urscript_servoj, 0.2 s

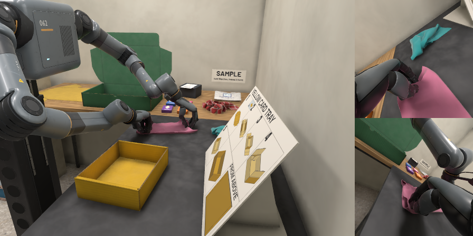R joints 34 37 -86 106 -3 -18 47, 381 125 17, 12 35 -93, 32 87 37, 0, tips 17 44 122, 24 53 125, 6 49 124, -13 48 121. L joints 29 55 -61 104 17 -62 81, 569 216 17, -3 -1 -100, -97 -23 3, 1, tips 18 -41 121, 24 -58 124, 6 -59 124, -13 -55 121. Torso joints 704. Base. Camera 680 -813 444, -14 92 -35, 99 16 1
servoj([0.5975, 0.6536, -1.4975, 1.8509, -0.0550, -0.3151, 0.8131]) # right
rq_move(255) # right
set_thumb([0.017, 0.044, 0.122]) # right
set_index([0.024, 0.053, 0.125]) # right
set_middle([0.006, 0.049, 0.124]) # right
set_ring([-0.013, 0.048, 0.121]) # right
servoj([0.5135, 0.9597, -1.0726, 1.8114, 0.2938, -1.0796, 1.4201]) # left
rq_move(253) # left
set_thumb([0.018, -0.041, 0.121]) # left
set_index([0.024, -0.058, 0.124]) # left
set_middle([0.006, -0.059, 0.124]) # left
set_ring([-0.013, -0.055, 0.121]) # left
set_torso([0.704])
set_base([0.000, 0.000, 0.0000])

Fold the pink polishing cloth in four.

servoj([0.5966, 0.6514, -1.4979, 1.8469, -0.0547, -0.3143, 0.8128]) # right
set_thumb([0.019, 0.058, 0.116]) # right
set_index([0.023, 0.043, 0.120]) # right
set_middle([0.006, 0.044, 0.122]) # right
servoj([0.5119, 0.9685, -1.0681, 1.8274, 0.2992, -1.0883, 1.4192]) # left
rq_move(255) # left
set_thumb([0.019, -0.049, 0.118]) # left
set_index([0.024, -0.052, 0.122]) # left
set_middle([0.006, -0.056, 0.122]) # left
set_base([0.000, 0.000, 0.0003])
